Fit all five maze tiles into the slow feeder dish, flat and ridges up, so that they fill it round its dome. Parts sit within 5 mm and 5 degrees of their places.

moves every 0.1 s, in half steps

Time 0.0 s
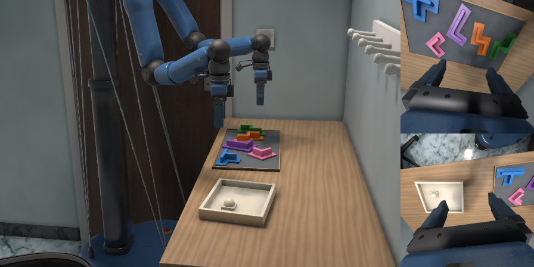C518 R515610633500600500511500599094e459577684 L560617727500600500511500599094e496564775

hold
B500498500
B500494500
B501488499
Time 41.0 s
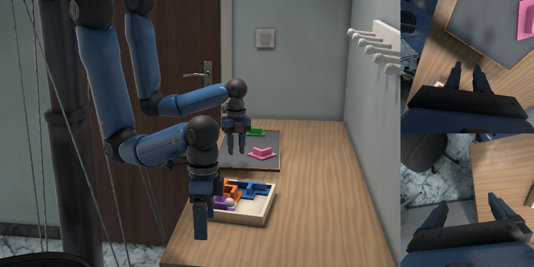C518 R500635504500600500516500599094e447602558 L531646659500600499597500523030e456604678

L529500602502466500500
L529500602502466500500
L531500603502466498500
L531500603502466498500
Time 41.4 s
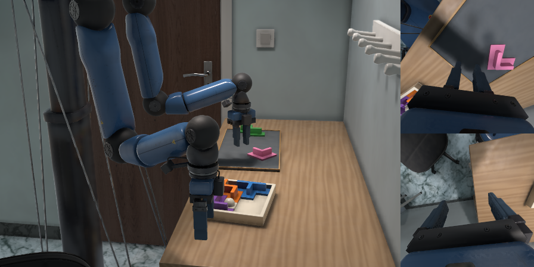C518 R501635504500600500516500599094e447602558 L538646682500600499588500548030e459604680

L529500602500466500500
L529500602500466500500
L531502605502466500500
L531500603502466500500
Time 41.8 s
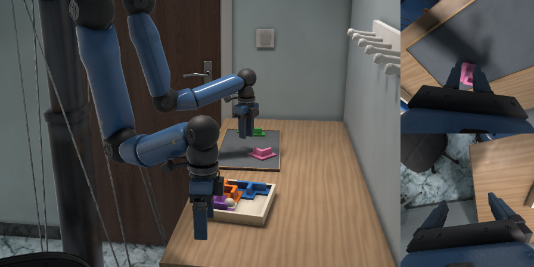C518 R501635504500600500516500599094e447602558 L544646702500600499575501566030e467603684

L531500603502466498500
L529500602502466498500
L529500602502466500500
L529500602502466500500
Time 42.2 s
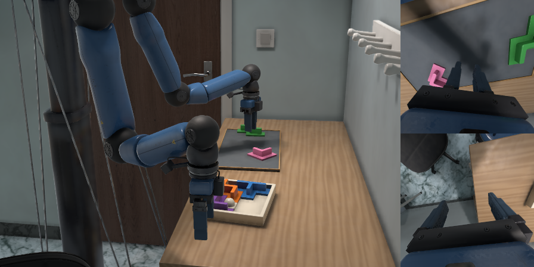C518 R501635504500600500516500599094e447602558 L551646727500600500552500585030e478599693

L529502602502466500500
L530506600500466500500
L528510596500468500500
L526514589502470500500
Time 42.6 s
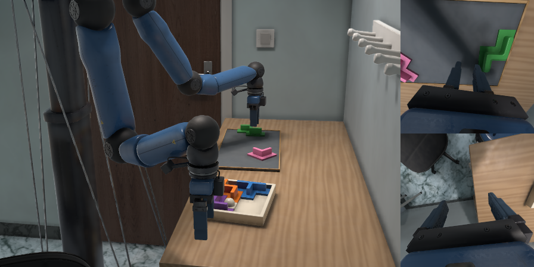C518 R501635504500600500516500599094e447602558 L558648749500600499529501596030e489591705

L521516574502476498500
L517516555502482498500
L510514531502488500500
L505508513
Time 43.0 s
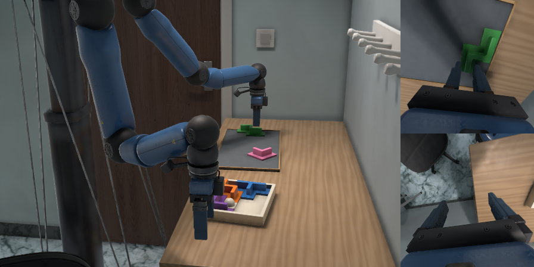C518 R501635504500600500516500599094e447602558 L561652759499600500516500599030e496584713

hold
L500500500500500498500
hold
hold
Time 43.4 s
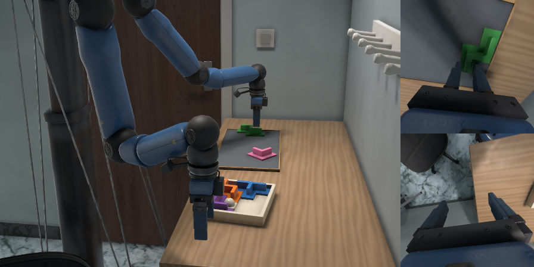C518 R501635504500600500516500599094e447602558 L561652760500600500516500599030e496584714

L500508502
L500520502
L500528500
L500532500500498500500
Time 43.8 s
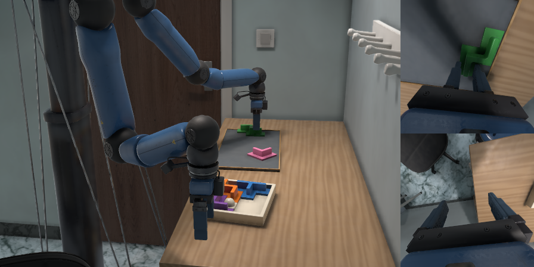C518 R501635504500600500516500599094e447602558 L561657760500600500516500599030e497583714

L498528500
L498518500
hold
L500500500
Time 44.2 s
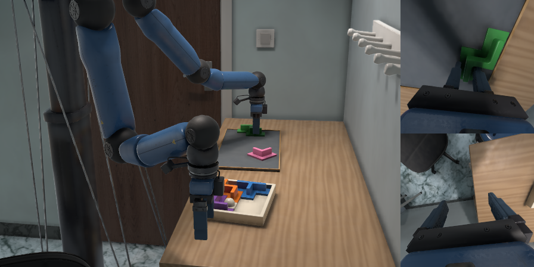C518 R501635504500600500516500599094e447602558 L561660760500600500515500599030e497582715

L500500500500500500470
L500500500
hold
hold
hold
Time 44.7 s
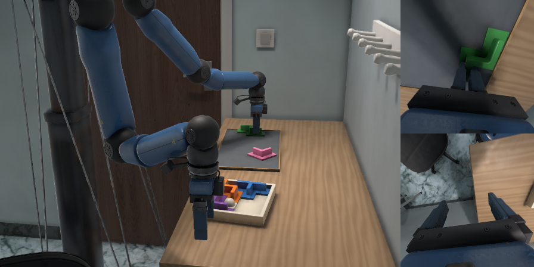C518 R501635504500600500516500599094e447602558 L561660760500600500515500599013e498582715

hold
hold
hold
L500488500
L500476500
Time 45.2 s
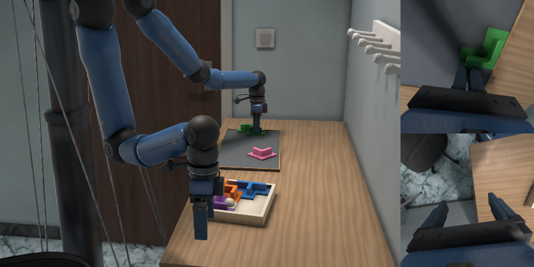C518 R501635504500600500516500599094e447602558 L561659760500600500515500599012e497582715

L498464498
L497452493
L497446475500494500500
L496448454500488500500
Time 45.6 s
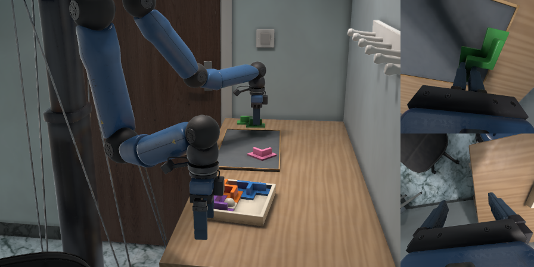C518 R501635504500600500516500599094e447602558 L560648756500600500512500599012e495585712

L493462427500482500500
L492474406500478500500
L490486396500476502500
L491496392498474502500
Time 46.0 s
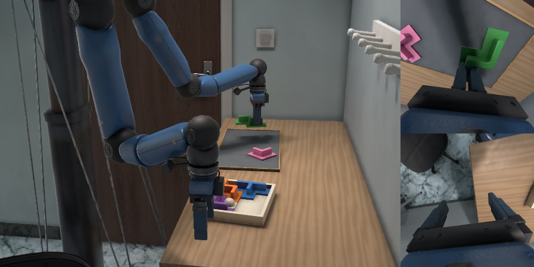C518 R501635504500600500516500599094e447602558 L558643735500600501495499600012e488593701

L491502392498472500500
L490502394500474500500
L490500394500474500500
L491500392498474502500
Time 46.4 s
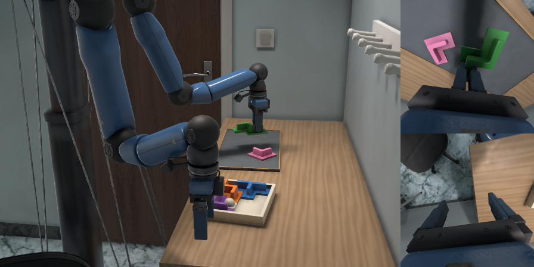C518 R501635504500600500516500599094e447602558 L556643711500600501475499597012e481598690

L491500392498474502500
L490500394500474500500
L490502394500474500500
L490502394498474500500
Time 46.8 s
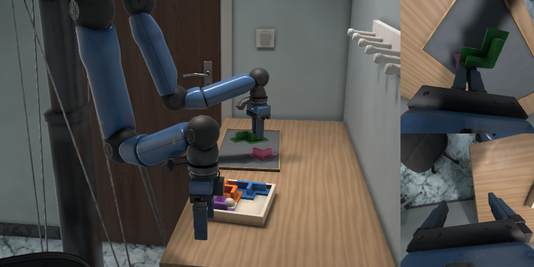C518 R501635504500600500516500599094e447602558 L554643687500600501456499590012e476600683

L492500394498474500500
L492500394498474500500
L492498394500474500500
L490498394500474500500
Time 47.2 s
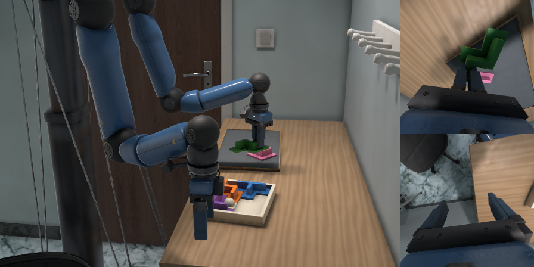C518 R501635504500600500516500599094e447602558 L552643667500600501441499580012e474601677

L490500394498474500500
L492500394498474500500
L492498394498474500500
L492498394498474500500
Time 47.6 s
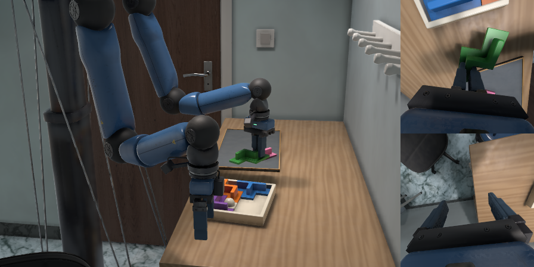C518 R501635504500600500516500599094e447602558 L549643640501600501424500565012e476600670

L492500394498474502500
L490500394500474502500
L490498394500474500500
L492498394498474500500
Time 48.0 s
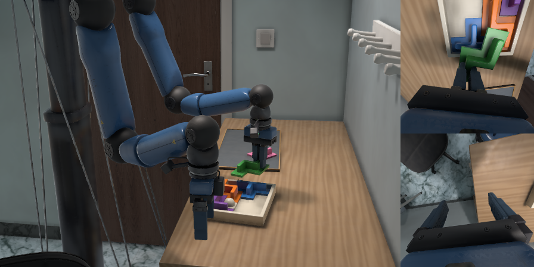C518 R501635504500600500516500599094e447602558 L547643616500600501412500548012e480597661

L491502398498474500500
L492508406498476500500
L494514423498482500500
L496516444500486500500
